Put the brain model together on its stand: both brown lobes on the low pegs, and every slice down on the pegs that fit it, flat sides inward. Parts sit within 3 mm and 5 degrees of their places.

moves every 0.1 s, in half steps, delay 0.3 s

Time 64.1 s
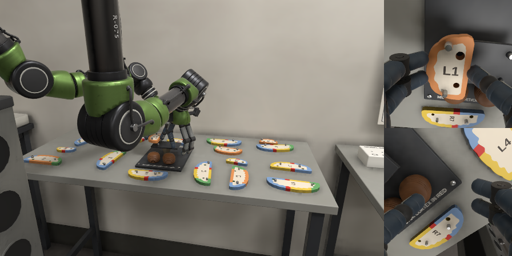C519 R491591469500600500566500424049t500466645i512533646m488532646e462541379 L468590496498600500598502480040t500529645i512472646m488472646e389527439

hold
hold
hold
L496498500
hold
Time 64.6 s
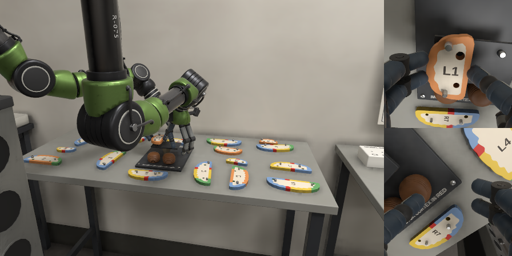C519 R491591468500600500565500424049t500466645i512533646m488532646e462541379 L469591495499600500598501480040t500529645i512472646m488472646e391526439

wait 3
L496500500500502500500
L496500498500504502500
L494502498
L496500498500504502500
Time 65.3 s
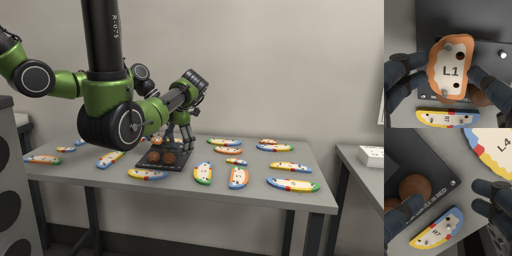C519 R491591469500600500565500424049t500466645i512533646m488532646e462541379 L469591496499600500598501480040t500529645i512472646m488472646e391526439

L496502498
L498504500
L498508498
L498510498
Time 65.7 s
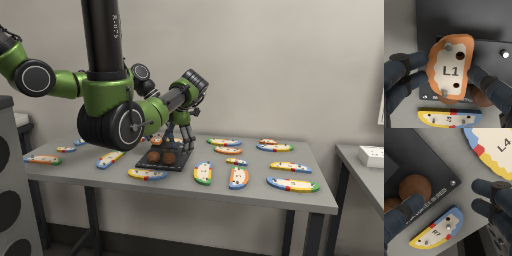C519 R491591469500600500565500424049t500466645i512533646m488532646e462541379 L469591496498600500597502478040t500529645i512472646m488472646e391526439

L498512498
L498512498
L498510498
hold
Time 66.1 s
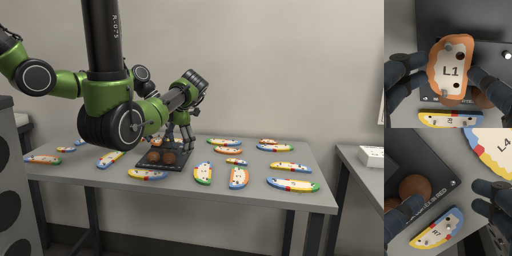C519 R491591469500600500565500424049t500466645i512533646m488532646e462541379 L469592496498600500597502477040t500529645i512472646m488472646e391526439

hold
hold
L498498500
hold
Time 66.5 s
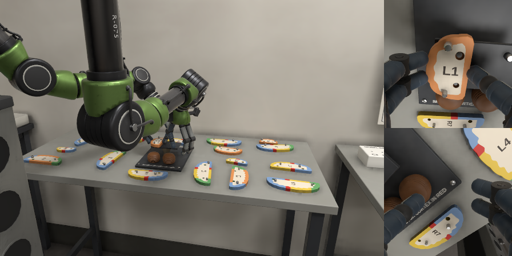C519 R491591468500600500566500424049t500466645i512533646m488532646e462541379 L469594496498600500597502477040t500529645i512472646m488472646e392526440

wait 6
Lt500489497
L498500498t500495499i500505499m500505499
L498502498t500501500i500499500m500499500
Lt500501500i500498500m500498500
Lt500503500i500497500m500497500
Lt500504500i500497500m500497500
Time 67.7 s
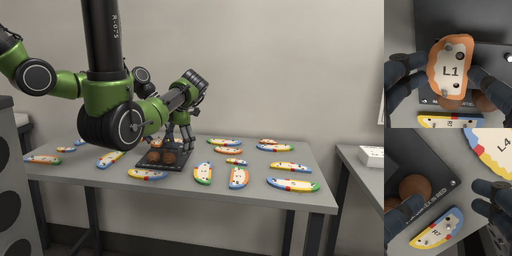C519 R491591469500600500565500424049t500466645i512533646m488532646e462541379 L469594496498600500597502477040t500529645i512472646m488472647e392526440

Lt500505500i500497500m500497500
Lt500505500
hold
Lt500504501
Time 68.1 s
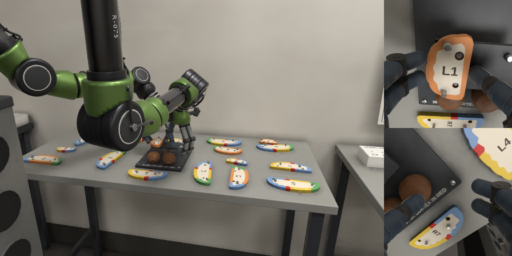C519 R491591468500600500566500424049t500466645i512533646m488532646e462541379 L469594496498600500597502477045t500531645i512468646m488468647e392526440

hold
L496500498
L496500498
L496482498
L498456498500500500500
L498430498500500498500t500499500m500499500
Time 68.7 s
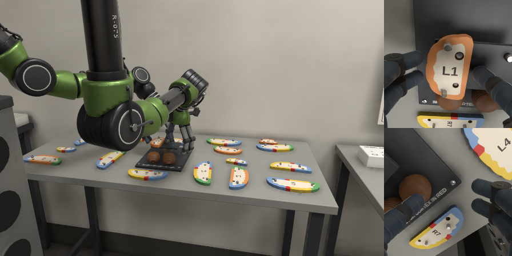C519 R491591469500600500566500424049t500466645i512533646m488532646e462541379 L469594496498600500597502477052t500535645i512467646m488467647e392526440

L498416498500500496500i500499500
L496428498
L498454500
hold
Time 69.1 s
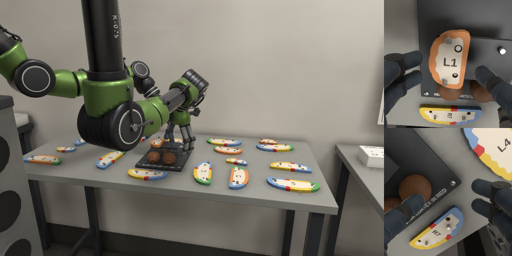C519 R491591469500600500565500424049t500466645i512533646m488532646e462541379 L469587496499600500597501477053t500536645i512467646m488466647e391526439

L498492500
hold
hold
hold
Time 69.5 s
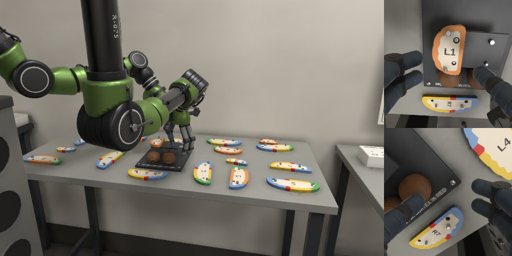C519 R491591468500600500565500424049t500466645i512533646m488532646e462541379 L469580496500600500597500477053t500536645i512466646m488466647e390527439

B501495500
B502487500
B503478500
R506502498500500502500 B503469500
B504461500
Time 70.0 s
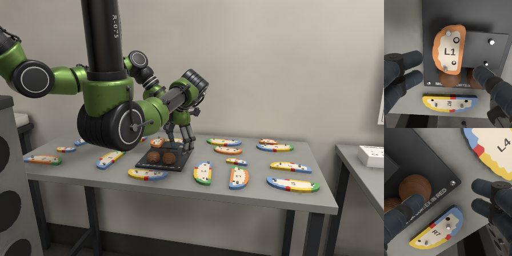C519 R492591468500600500565500424049t500466645i512533646m488532646e463541379 L469580496500600500597500477053t500536645i512466646m488466647e391527439

L506500496500500500500 B506454501
B507449501
B507444500
B507440500
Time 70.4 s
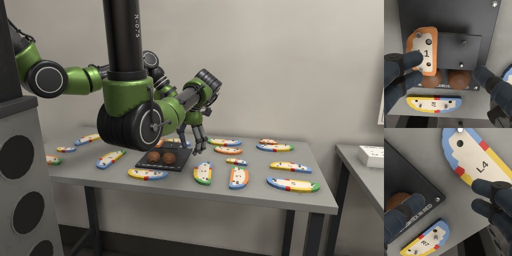C519 R504591468500600500566500424049t500466645i512533646m488532646e475541378 L481580495500600500597500477053t500536645i512466646m488466647e403527438

B508437500
L500498496 B508435501
B508435500
B507436500
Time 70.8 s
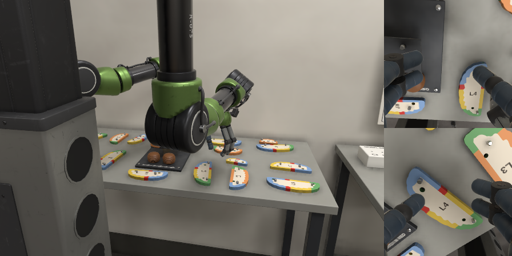C519 R524591466500600500566500425049t500466645i512533646m488532646e499541376 L502580493500600500597500477053t500536645i512466646m488466647e427527436

B507439500
B507443501
B507448501
B506453500
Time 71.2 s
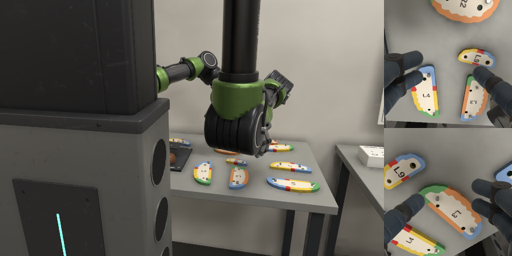C519 R556591464500600500566500425049t500466645i512533646m488532646e526541374 L533580491500600500597500477053t500536645i512466646m488466647e454527434

B505460500
B504467500
B503476500
B502484500
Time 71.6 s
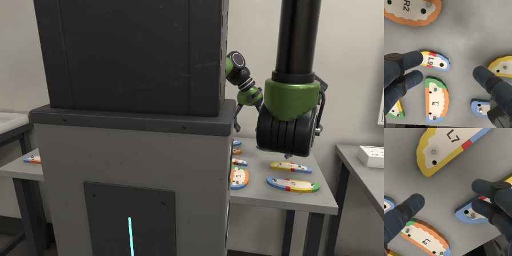C519 R578591462500600500566500425049t500466645i512533646m488532646e549541372 L556580489500600500597500478053t500536645i512466646m488466647e477527432

hold
hold
hold
hold
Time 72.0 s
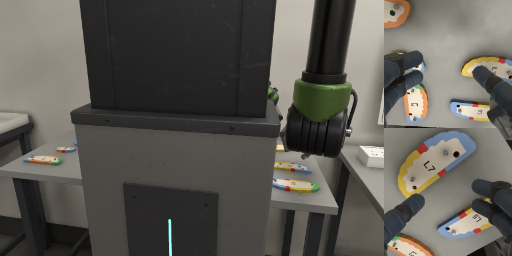C519 R590591461499600500566500425049t500466645i512533646m488532646e560541372 L567580488500600500597500478053t500536645i512466646m488466647e488527431

hold
hold
L485502489500496500500
R498498500t500504500i500496500m500496500 L464506477500492500500
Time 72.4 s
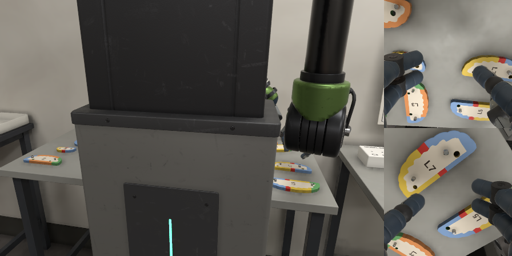C519 R589591461500600500566500425049t500466645i512533646m488532646e561541372 L566580488500600500597500478053t500536645i512466646m488466647e488527431

R495500514500502500500t500511500i500488500m500488500 L427516456500486500500
R494502532500504498500t500512500 L395524436500478500500
R495508568500508498500t500511500i500488500m500488500 L374532422500474500500
R498512600498514498500t500501500i500499500m500499500 L364534415500470500500
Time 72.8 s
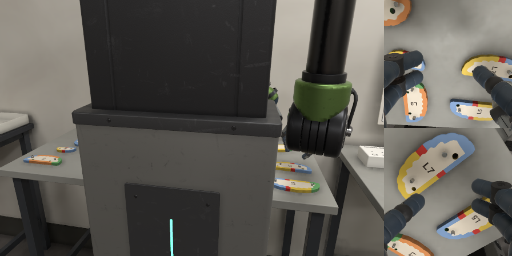C519 R590591461500600500566500425048t500467645i512532646m488532646e561541372 L565580487500600500598500479053t500536645i512466646m488466647e487528429

R498516626498516498500t500505499i500496499m500496499 L362534413500470500500
R497516636498518498500t500504500i500495500m500495500 L360534413500470500500
R495518640500518498500i500496500m500496500 L360534413500470500500
R495516640500518498500t500503501i500496501m500496501 L361534411500470502500
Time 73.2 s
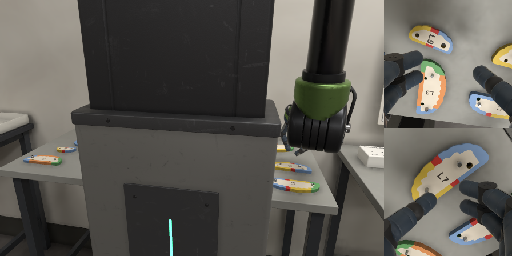C519 R589592470500600499563499422024t500479645i512520647m488520646e564541378 L548585476500600500600500492053t500536645i512466646m488466647e471537415

R495516640500518498500t500503499i500498499m500498499 L361532411500470502500
R498516634500518498500t500501500i500498500m500499500 L363532411500470502500
R497516610500514498500 L363534411500470500500
R498514578500510498500 L368534415500472500500
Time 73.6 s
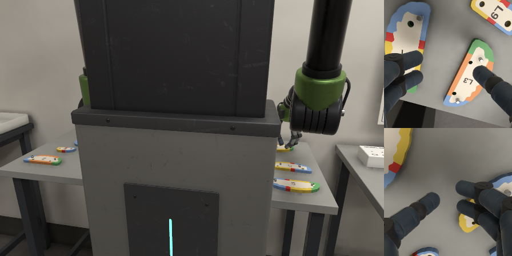C519 R589595492501600498555497416016t500483645i512516647m488516646e570538397 L525590463501600500600499509053t500536645i512466646m488466647e452541395

R499510542502506500500 L391528429500476502500
R499504518502504500500 L422518448500482502500
L454510468
hold
